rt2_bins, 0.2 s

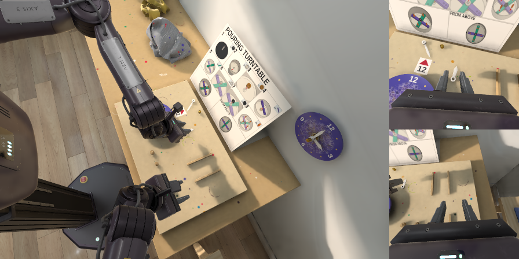R 431 -221 124, 61 1 -79, 2 -100 0, 39. L 541 2 68, 63 10 -77, 16 -99 0, 27. Base. Camera 390 -301 767, 24 36 -90, 91 -42 7

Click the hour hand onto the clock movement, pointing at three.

0 128 128 128 128 128 128 164 129 128 115 128 128 128 193 128 128 128
